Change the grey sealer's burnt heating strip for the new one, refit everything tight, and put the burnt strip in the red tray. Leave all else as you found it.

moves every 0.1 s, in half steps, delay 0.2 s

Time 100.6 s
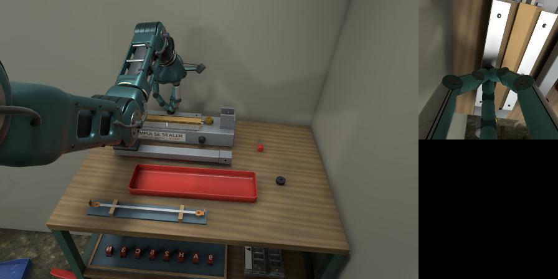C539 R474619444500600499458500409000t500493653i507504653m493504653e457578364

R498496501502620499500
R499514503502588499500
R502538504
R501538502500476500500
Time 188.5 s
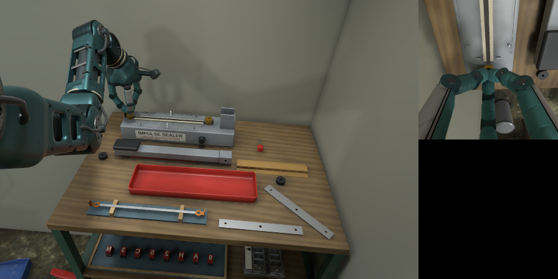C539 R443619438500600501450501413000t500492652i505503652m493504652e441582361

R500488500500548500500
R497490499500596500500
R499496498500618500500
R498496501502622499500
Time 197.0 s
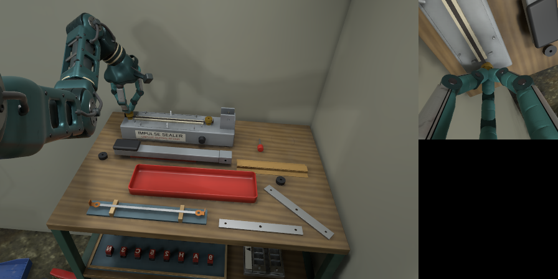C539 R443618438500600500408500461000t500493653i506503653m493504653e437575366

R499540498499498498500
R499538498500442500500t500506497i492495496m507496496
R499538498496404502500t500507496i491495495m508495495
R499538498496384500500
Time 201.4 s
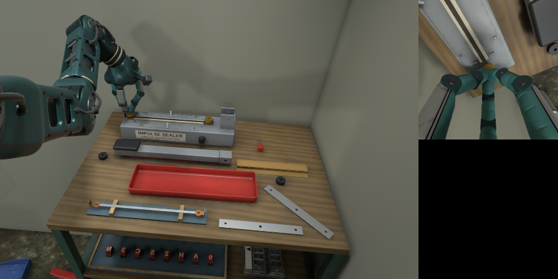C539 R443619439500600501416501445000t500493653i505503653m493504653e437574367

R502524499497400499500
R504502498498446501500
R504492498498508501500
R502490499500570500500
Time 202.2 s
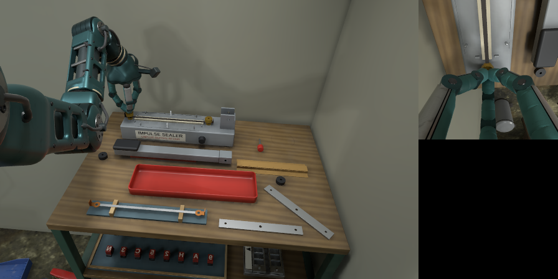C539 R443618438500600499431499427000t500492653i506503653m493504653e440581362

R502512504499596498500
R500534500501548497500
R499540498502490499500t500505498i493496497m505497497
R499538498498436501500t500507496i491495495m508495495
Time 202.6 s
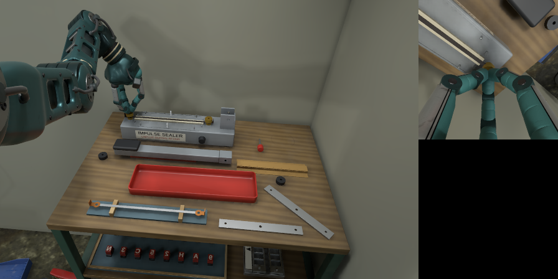C539 R443619439500600500400500494000t500493653i506503653m493504653e436566372

R499538498496402500500
R499538498496384500500t500507497
R499538498496376500500
R501538497496374500500
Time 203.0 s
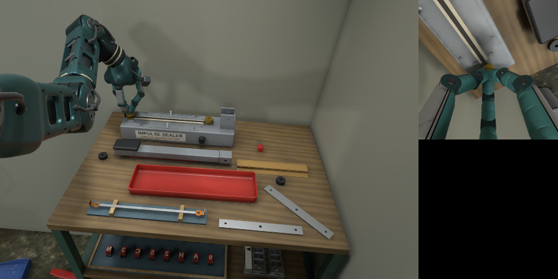C539 R443619439501600501413501450000t500493652i506503652m493504652e437573367

R502530499497388499500
R502508499498432501500
R502492499498490501500
R502490499498554501500m508495496
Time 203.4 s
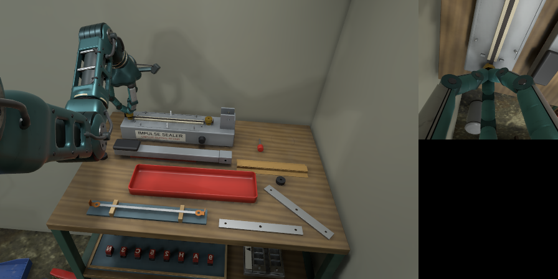C539 R443619438501600501476501403000t500493653i506503652m493504652e442583360

R499492498500598500500
R499496498502618499500
R498498501502624499500
R500500504502624499500
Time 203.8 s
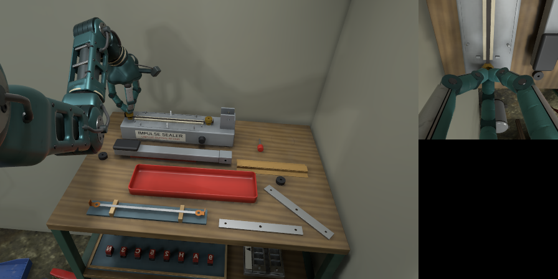C539 R443618438500600499436499423000t500493653i506504653m493504653e440581362

R500506504502608499500
R501526502500564500500
R501540497500510500500t500505498i493496497m505497497
R499538498498452501500t500505498m506497497
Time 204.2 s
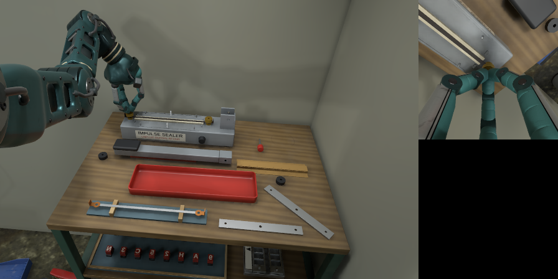C539 R443619439500600500400500492000t500493653i506504653m493504653e436568371

R499538498496410500500t500507496i491495495m508495495
R499538498496386500500i490494495
R501538497496378500500
R501538497497374499500t500507497i491495496
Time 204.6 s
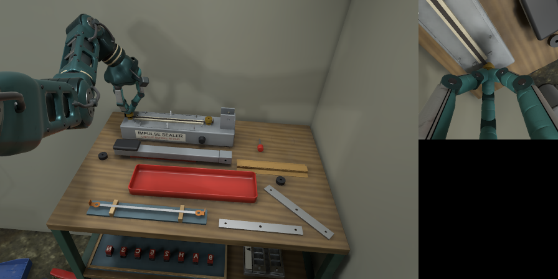C539 R443619439500600501410501456000t500493653i506503653m493504653e436571369

R502534499497380499500
R502516499498418501500
R503496501498470501500
R503490501498534501500
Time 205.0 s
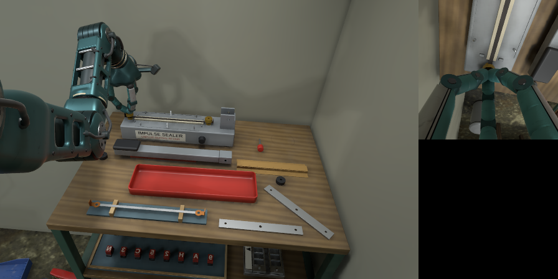C539 R443619438500600501472501404000t500493653i505503652m493504652e442583360

R500492500500588500500
R498496496502616499500
R497496499502622499500
R499498503502624499500
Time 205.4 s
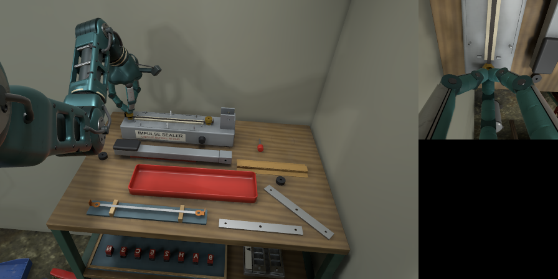C539 R443618438500600499441499419000t500493653i506503653m493504652e441582361

R500502504501618497500
R502520504501578497500
R502540499500526500500t500505497i493496496m506497497
R501538497498468501500t500505498
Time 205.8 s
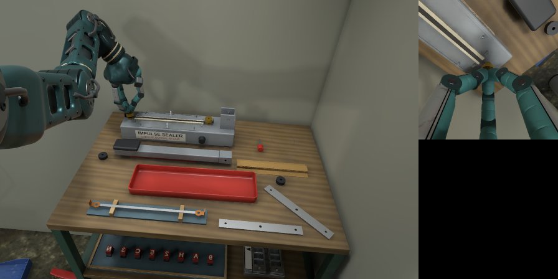C539 R443618439500600500400500490000t500493653i506503653m493504652e436568370

R499538498496420502500t500507497i491495496m508495496
R499538498496392500500i491495496
R499538498496380500500
R501538497497374499500
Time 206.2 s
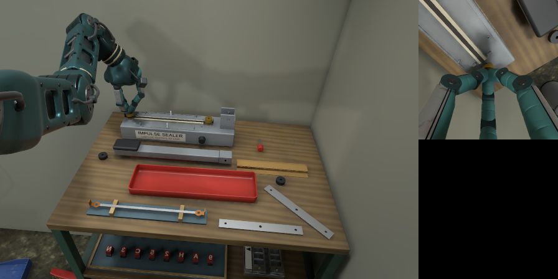C539 R443619439500600501408501461000t500493653i505503653m493504653e436570369

R501538497497374499500
R504522498497404499500
R504500498498454501500
R502492499498516501500
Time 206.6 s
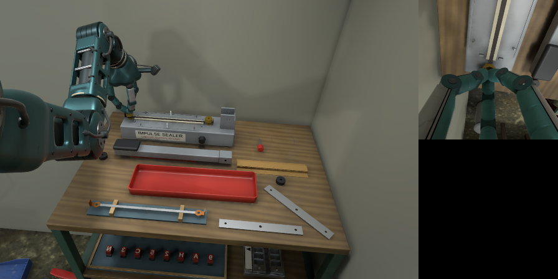C539 R443619438501600501469501405000t500493653i505503653m493504653e442583360

R500492500500574500500
R499492498500610500500
R499496498502622499500
R499498503502624499500
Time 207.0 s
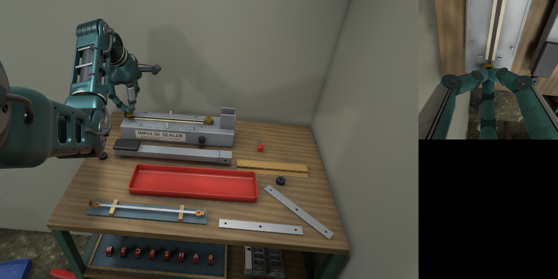C539 R443618438500600499447499415000t500492653i506503654m493504653e441583361

R500500504502624499500
R502500504501592497500
R500500500499544498500t500505497i493496496m505497497
R499500498
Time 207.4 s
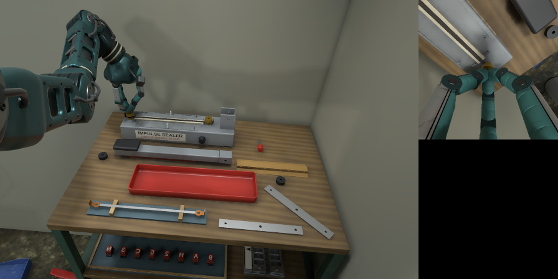C539 R443617438500600500401500486000t500492653i506503654m493504653e436570370

Ri494496496
Rt500505498
R500516500
R500538500t500504498
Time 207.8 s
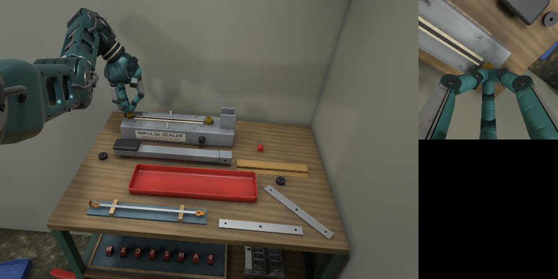C539 R443617438501600500400500497000t500492653i506503653m493504653e436564373

R500540500500474500500m505497497
R498538501498432501500t500506497i491495496m507496496
R498538501496398502500i490494496m508495496
R498538501496384502500t500507497i491495496
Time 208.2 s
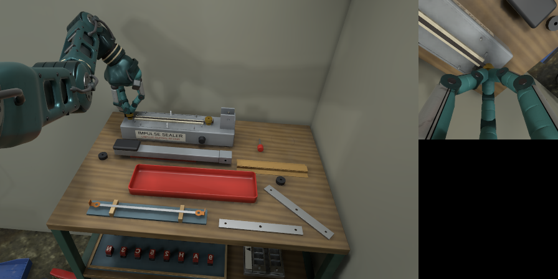C539 R443619438501600501401501484000t500492653i506503652m493504652e436565372

R500538500497378499500i490494496
R500538500497374499500
R500528500497392499500i491495496
R500508500498438501500
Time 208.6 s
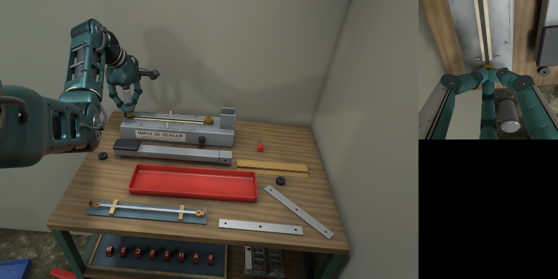C539 R443619438500600501445501417000t500492653i505503653m493504652e439580363

R500492500498496501500
R500490500498560501500i491495495
R497492499500604500500
R499496498502620499500
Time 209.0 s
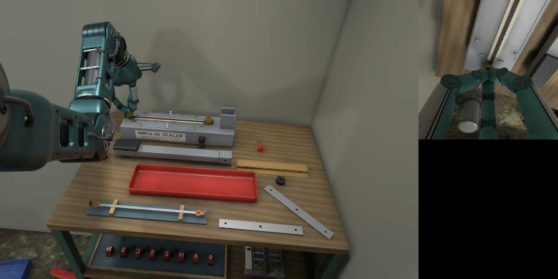C539 R443618439500600499470499404000t500492653i506503653m493504653e443584360

R500498500502622499500
R500500504500622500500
R500508504499606498500
R501528502501560497500t500506497i492496495m506496496
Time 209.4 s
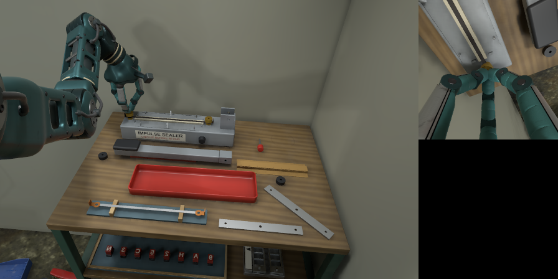C539 R443618438499600500409499460000t500492653i506503653m493504653e437576366

R501540497502504499500t500505498i493496496m505497497
R499538498498446501500t500506498m506497497
R499538498496406500500t500507497i491495496m508495496
R499538498496386500500
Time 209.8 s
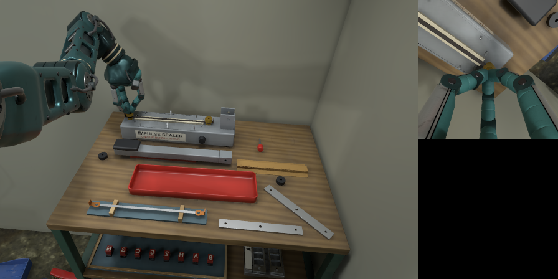C539 R443619439501600502401501489000t500493653i506503652m493504653e436565372

R501538497496378500500
R501538497496374500500
R501534497497382499500
R502514499498422501500
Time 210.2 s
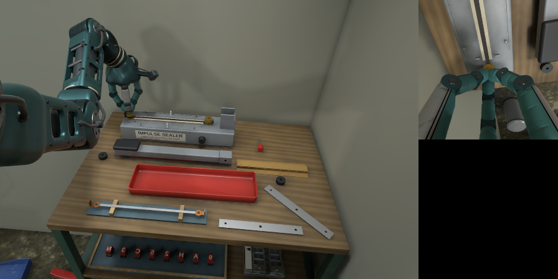C539 R443619439500600501439501421000t500493653i506503653m493504653e439579363

R502494499498476501500
R502490499498542501500i491495495
R500492500500592500500m508495495
R499496498502616499500
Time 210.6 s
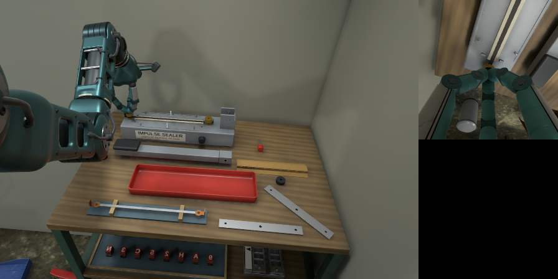C539 R443618439500600499474500403000t500492653i506503653m493504653e443584360

R497496499502622499500
R499500503502624499500
R502504504499616498500
R502522504499574498500
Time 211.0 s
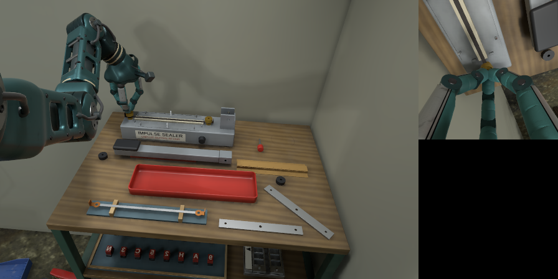C539 R443617438499600500411499454000t500492653i506503653m493504653e438577365

R500540500502522499500t500505497i493496496m505497497
R498538496500462500500t500505498i493496497
R499538498498416501500t500507496i490494495m508495495
R499538498494390501500t500507497i491495496
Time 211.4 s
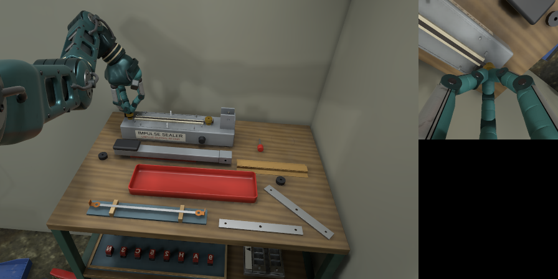C539 R443619439501600502400501492000t500492653i506503653m493504653e436564373

R499538498496378500500m508495496
R501538497497374499500
R501536497497376499500
R502520499497410499500
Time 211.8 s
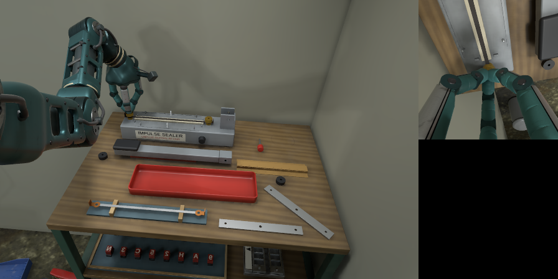C539 R443619438500600501434501425000t500493653i505503652m493504652e439578364

R502498499
R502490499498522501500
R500492500500578500500i491495495
R499494498500612500500
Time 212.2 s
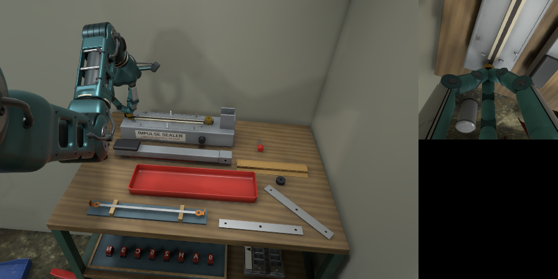C539 R443618438500600499476500403000t500492653i506503653m493504653e443584360

R497496499502622499500
R499498503502624499500
R500502504502622499500
R502516504501588497500
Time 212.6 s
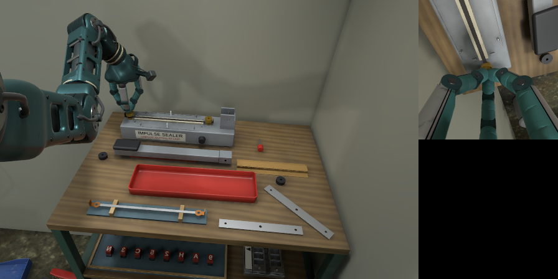C539 R443617438500600499415499448000t500492653i506503654m493504653e438577365

R502538499499538498500t500505498i493496496m505497497
R499538498500478500500
R499538498498428501500t500507497i491495496m508496496
R499538498496396500500i491495495m508495495
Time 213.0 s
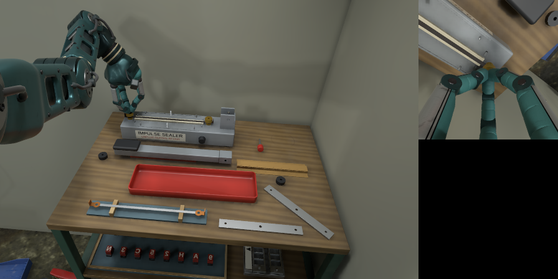C539 R443619439501600501400501494000t500492653i506503653m493504653e435564373

R499538498496382500500
R501538497496376500500
R501538497496374500500t500507497
R501526497497396499500
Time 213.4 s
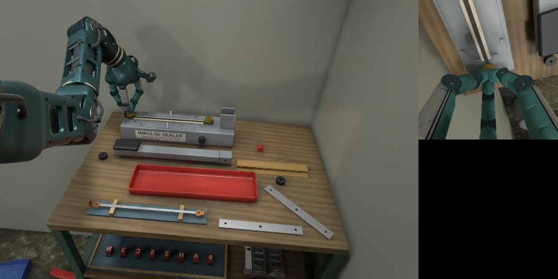C539 R443619439501600501429501429000t500493653i505503652m493504652e438577364

R501504497498442501500
R502492499496502502500
R502490499498564501500
R499492498500606500500
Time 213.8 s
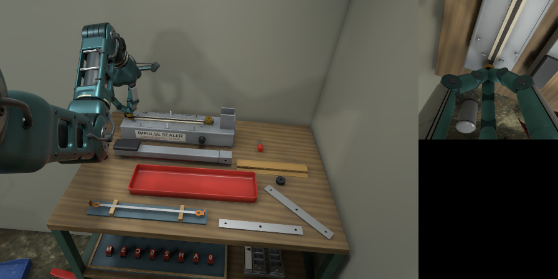C539 R443619438500600500478500402000t500493653i506503653m493504652e443584360

R497496499502620499500
R499498503502622499500
R500500504502624499500
R502510504502602499500
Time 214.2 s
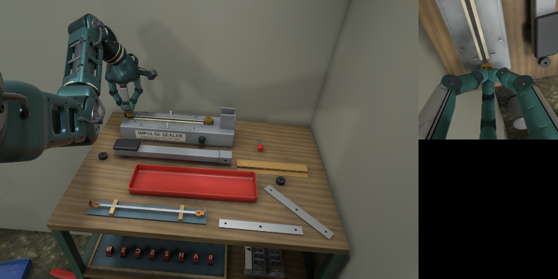C539 R443617438500600499418499442000t500493653i506503653m493504652e439578364

R500532500501554497500
R499540498499496498500t500505498i493496497m505497498
R499538498498442501500t500505497i492495496m507496497
R499538498496404502500t500507497i491495496m508495496
